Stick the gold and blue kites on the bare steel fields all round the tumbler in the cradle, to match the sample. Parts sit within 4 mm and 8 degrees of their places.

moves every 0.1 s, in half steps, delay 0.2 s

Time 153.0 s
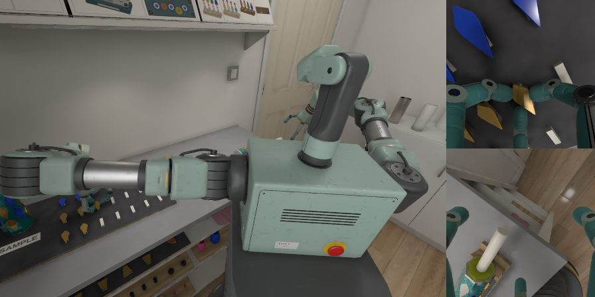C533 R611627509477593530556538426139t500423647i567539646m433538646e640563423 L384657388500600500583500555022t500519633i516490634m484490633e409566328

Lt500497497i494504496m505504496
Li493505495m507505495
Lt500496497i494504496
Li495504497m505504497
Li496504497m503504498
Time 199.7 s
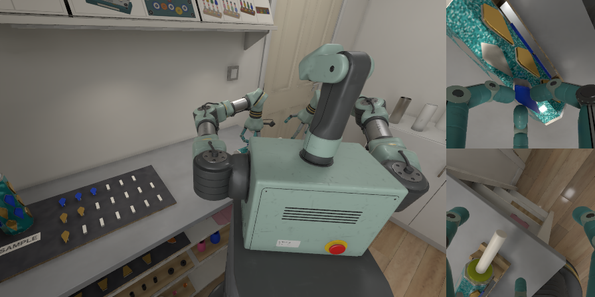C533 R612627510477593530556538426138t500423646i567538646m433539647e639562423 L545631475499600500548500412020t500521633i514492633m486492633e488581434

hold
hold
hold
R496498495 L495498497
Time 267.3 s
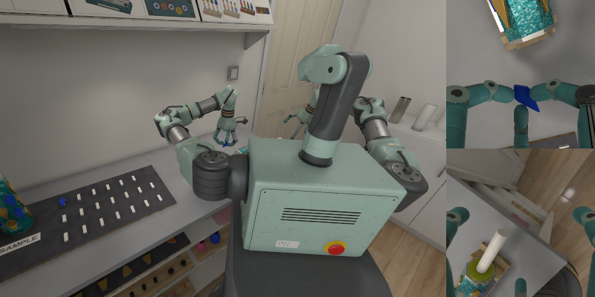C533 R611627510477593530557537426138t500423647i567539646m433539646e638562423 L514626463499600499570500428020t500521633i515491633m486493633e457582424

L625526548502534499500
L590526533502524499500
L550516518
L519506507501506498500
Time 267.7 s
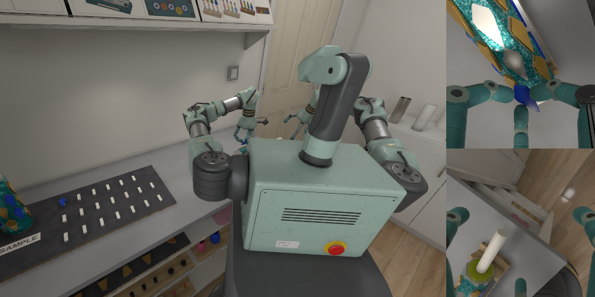C533 R611627510477593530557537427138t500423647i567539646m433539646e639562423 L538629473499600499553500415020t500521633i515491633m486493633e481581433

hold
hold
hold
hold
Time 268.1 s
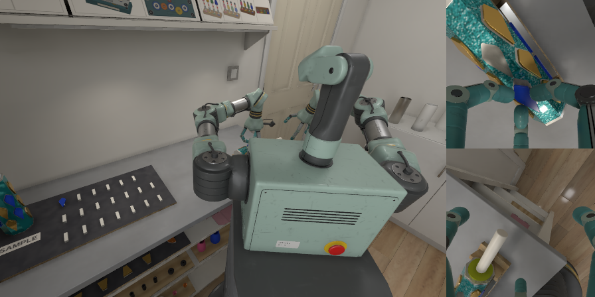C533 R611627510477593530557538427138t500423647i567539646m433539646e639562423 L544631475500600500548500412020t500521633i515491633m486493633e488581434

hold
L497498497
R496498495
hold
L498498499
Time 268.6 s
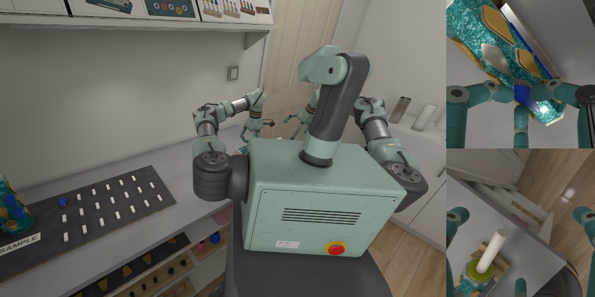C533 R611627510477593530556538427138t500423647i567539646m433539646e639562423 L544631475500600500548500412020t500521633i515491633m486493633e488582434

hold
hold
hold
L497508497
L494520495
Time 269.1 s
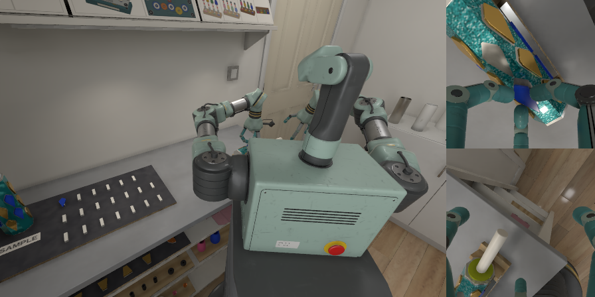C533 R611627510477593530557537427138t500423647i567539646m433539646e639562423 L544631476500600500548500412020t500521633i515491633m486493633e488582434

L494528495
L496528495500498500500
L499520496
hold
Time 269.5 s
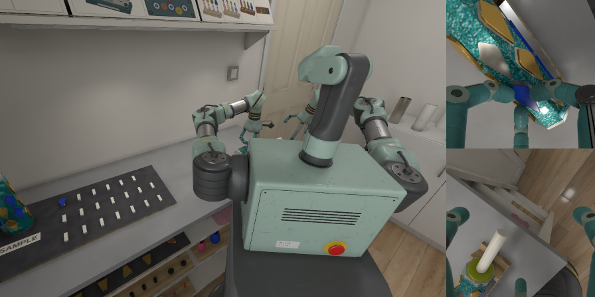C533 R611627510477593530557538427138t500423647i567539646m433539646e639562423 L544634475500600500548500412020t500521633i515491633m486493633e487583433

hold
hold
hold
L498504499t500496498i498504498m501503499
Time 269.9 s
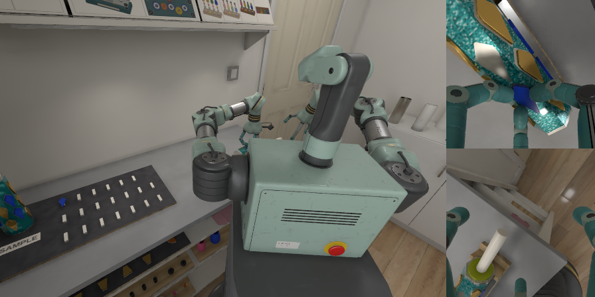C533 R611627510477593530557538427138t500423647i567539646m433539646e639562423 L544635475500600500548500413021t500520632i515491633m485492633e487585433

L498502499t500500501i499500500m501500500
L498500499t500502500i501499500m499499500
L498494499t500503500i503498500m497498500
L498486499t500505500i504498500m496498500
L494476495t500508501i508495500m491495500e505492503
L479470487502498499500i508496500m491495500e485490500
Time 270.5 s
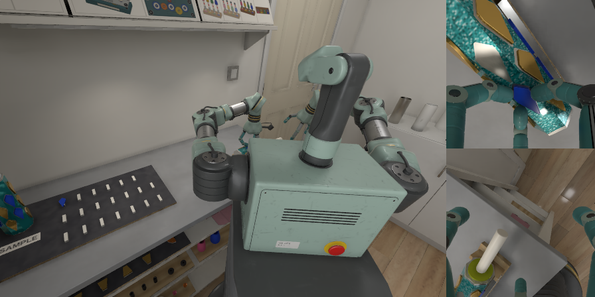C533 R611627510477593530557537426138t500423647i567539646m433539646e638562423 L543636475500600500548500412025t500523632i516490633m484491633e487585433

L456468478502492499500t500504500e459492496
L417470462500482500500t500501500e418496485
L382474448500474500500e385506472
L355480436500468500500
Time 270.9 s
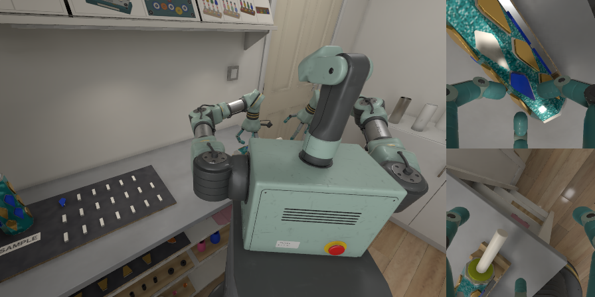C533 R611627510477593530557538427138t500423647i567539646m433539646e639562423 L540631474500600501550500414042t500530632i524486633m475486633e484583433

L340486429500464500500
L337490426498462501500
L335494427498460501500e358512420
L337496426498460501500e363512408
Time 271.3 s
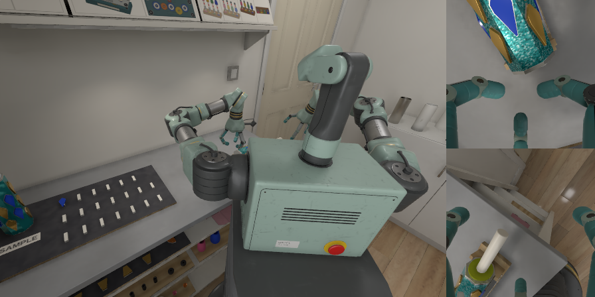C533 R611627510477593530557537427138t500423647i567539646m433539646e639562423 L517629464500600501565501424043t500530633i525486633m475485633e462584427

L335500427498460501500e370512397
L337502426498462501500e378506389
L335502427498462501500e385502378
L337504426498462501500e396496373
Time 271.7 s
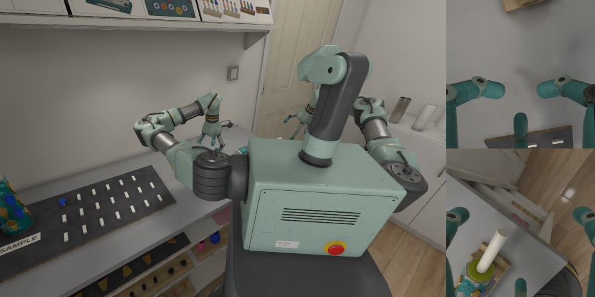C533 R611627510477593530557537427138t500423647i567539646m433539646e639562423 L490628452500600501580500440043t500530633i525486633m475485633e439586412

L337504426500460500500e407490365
L337506426501460502500e418484362
L337506426501460502500e430478360
L337508426498462501500
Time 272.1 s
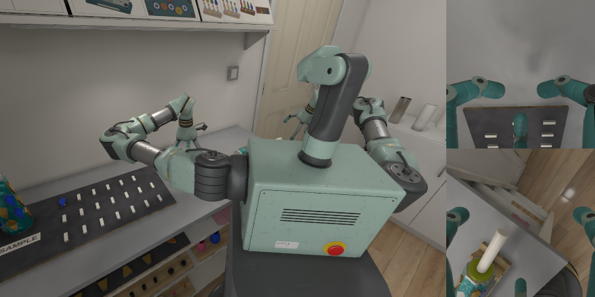C533 R610627510477593530557537427138t500423647i567539646m433539646e638562423 L464630441501600500591499459043t500530633i525486633m475485633e421585390

L337510426498462501500
L338510428500462500500
L338512428501460502500
L338512428501460502500
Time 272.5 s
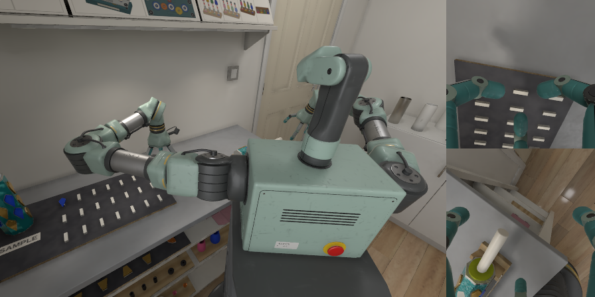C533 R610627510477593530557537427138t500423647i567539646m433539646e638562423 L437632429501600500598499480043t500530633i525486633m475485633e410581367

L339516426501460502500
L339518426501462502500
L339520426501462502500
L338522428501462502500
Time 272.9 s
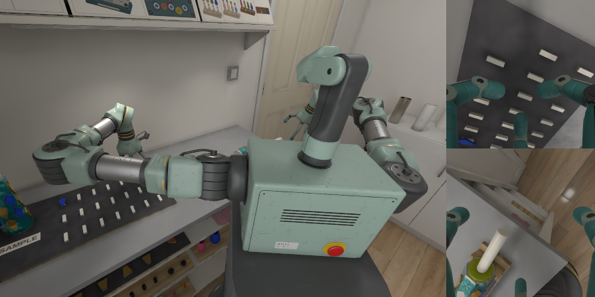C533 R610627510477593530557537427138t500423647i567539646m433539646e638563423 L411634418501600500600499502043t500530633i525486633m475485633e407574348

L340526428500462500500
L340530428500460500500
R501498498 L342534429501460502500
L347540432499462502500
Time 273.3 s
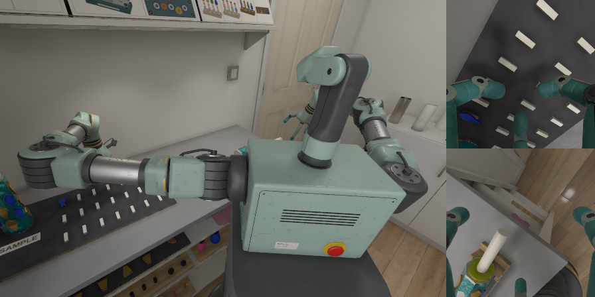C533 R610627510477593530557537427138t500423647i567539646m433539646e638563423 L385639406501600500597499523043t500530633i525486633m475485633e407570340

L356548433499464502500
L376560444501466502500
L402570453501470502500
L438556469501478504500
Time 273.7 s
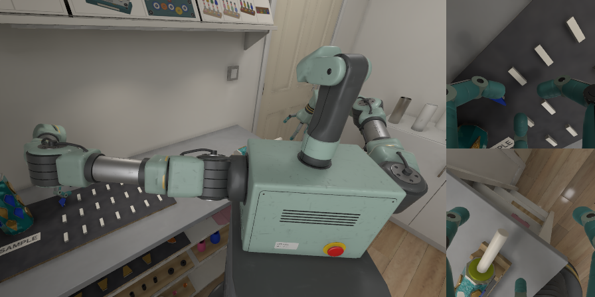C533 R610627510477593530557537427138t500423647i567539646m433539646e638563423 L360646395501600500590499543043t500530633i525486633m474485633e407572343

L469534482
L489510493
hold
hold
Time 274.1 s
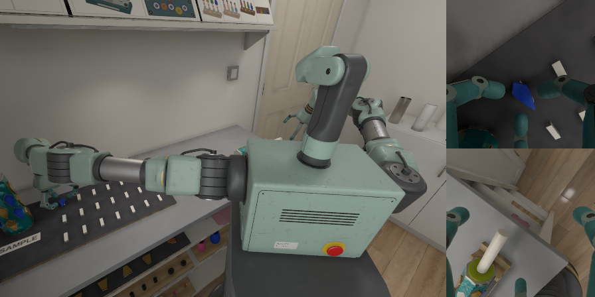C533 R610627510477593530557537427138t500423647i567539646m433539646e638563423 L349655390500600500584500554043t500530633i525486633m474485633e407580353

hold
L506504498t500498500i496503500m505503500
L508510500498500501500
Lt500495500i495503500
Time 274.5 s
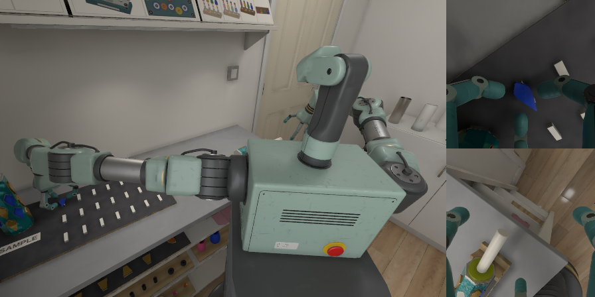C533 R610627510477593530557537427138t500423647i567539646m433539646e638563423 L349655390500600500584500554043t500530633i525486633m475485633e408580353

Lt500495500i495502500m505503500
Lt500495500i495502500m505503500
Li495502500
Lt500497500i495503500m505503500
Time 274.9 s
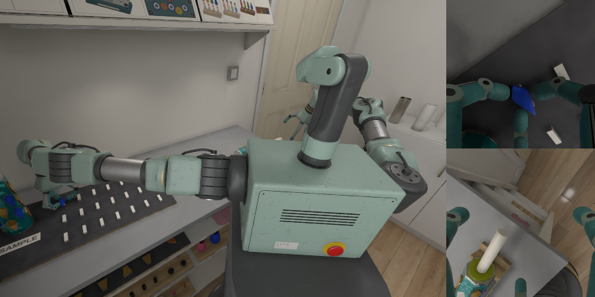C533 R610627510477593530557537427138t500423647i567539646m433539646e638563423 L349657391500600500584501554030t500524633i519489633m481489633e408581354

Lt500496500i496503500m500500499
Lt500496500i500500499m500500499
Lt500495500
Lt500501500i499501499
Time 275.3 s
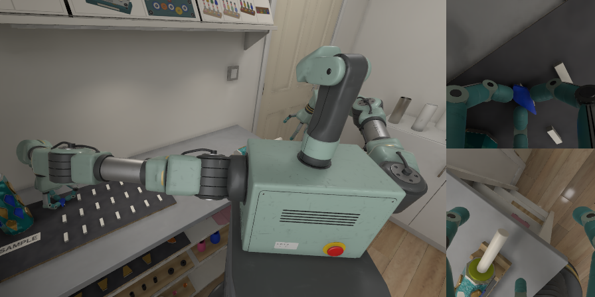C533 R610627510477593530557537427138t500423647i567539646m433539646e638563423 L349657390500600499584501554023t500520633i516491634m483490633e408581354

Lt500499499i495504498m504503498
Lt500499498i493505497m505504497
Li496502498m503502498
Lt500497498i497502498m502502499
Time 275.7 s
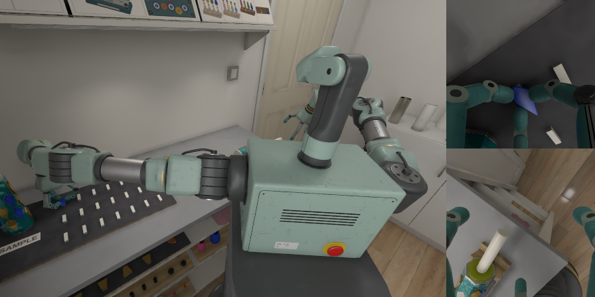C533 R610627510477593530557537426138t500423647i567539646m433539646e638563423 L350657391500600500584501554021t500520633i514491633m484490632e408581354

Lt500496498i497503498m502502499
hold
hold
L505496496m502503499
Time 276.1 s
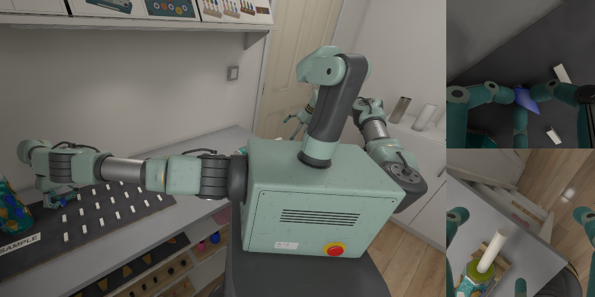C533 R610627510477593530557537427138t500423647i567539646m433539646e638563423 L350657391500600499584501554020t500520633i514491632m485491632e408581354

hold
hold
L505498496
hold
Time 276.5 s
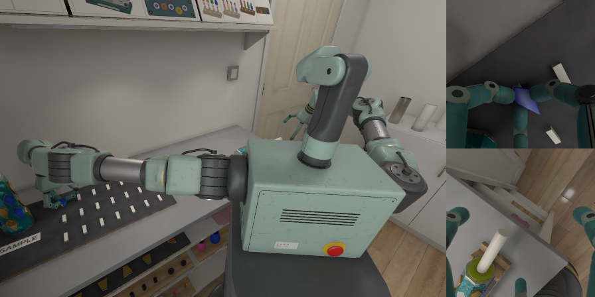C533 R610627510477593530557537427138t500423647i567539646m433539646e638563423 L350657391500600499584501554020t500520633i514491633m485491632e408580353

Lt500496497i497504497
hold
L508484500
L516462504500504500500
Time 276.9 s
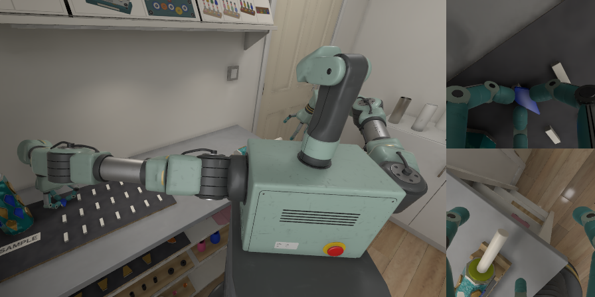C533 R610627510477593530557537427138t500423647i567539646m433539646e638563423 L350657390500600499584501554020t500520633i514491632m485491632e407580353

L538440514502510499500
L569426527502518499500
L598424541500526500500t500495497i498504498m501503499
L625426552500532500500e498470453
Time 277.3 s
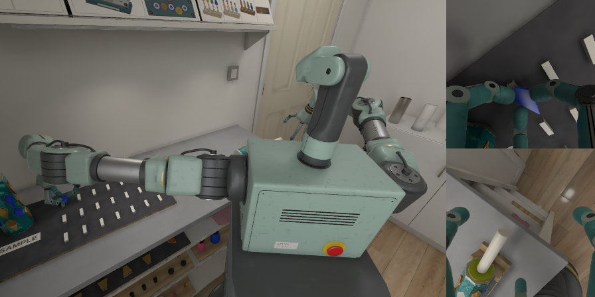C533 R610627510477593530557537427138t500423647i567539646m433539646e638563423 L353651392500600500586500551020t500520633i514492632m485491632e407577350

L644434561500534500500t500494497i497505497m501504498
L654444566502536499500m502504498
L661452568499536498500i496506497
L663458567499536498500
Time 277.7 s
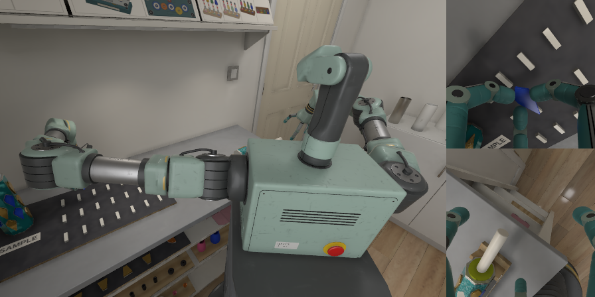C533 R611627510477593530557537427138t500423647i567539646m433539646e638563423 L373640401499600500593501536020t500521633i514492632m485491632e407571340

L665462569499536498500
L665466569502538499500i497505497
L665470569502538499500
L665474569499536498500
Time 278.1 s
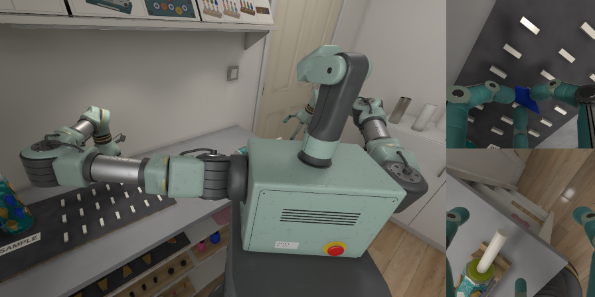C533 R610627510477593530557537426138t500423647i567539646m433539646e638563424 L399634413500600500599500516020t500521633i514492633m485491632e407570342

L665476569499536498500t500495497i498504498m500503499
L666478571499536498500
L666480571500536500500e533550636
L666480571502536499500e543538640
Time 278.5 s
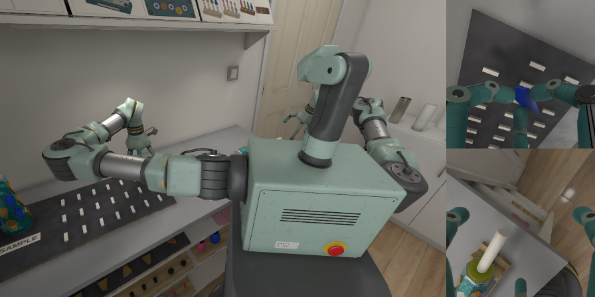C533 R610627510477593530557537426138t500423647i567539646m433539646e638563423 L425630425500600500600500496020t500521633i514492633m485491632e408576354

L666482571502538499500e554528644
L666482571500538500500e568526649
L666484571500538500500e581518649
L668486570500536500500e592504645
